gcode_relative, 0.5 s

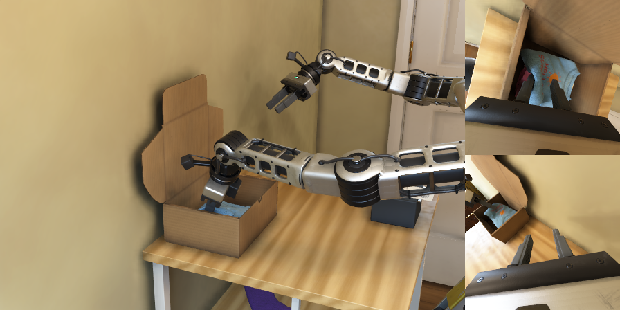R 603 -369 227, 64 52 -57, 63 -78 0, 41. L 679 55 86, 34 -38 -86, -12 -92 36, 34. Base. Camera 337 1217 652, 23 -91 -34, -97 -24 0

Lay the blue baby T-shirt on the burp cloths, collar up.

T2 G91 G1 X-16.9 Y31.2 Z65.4 A-0.3 B-0.5 C-0.9 S34.0
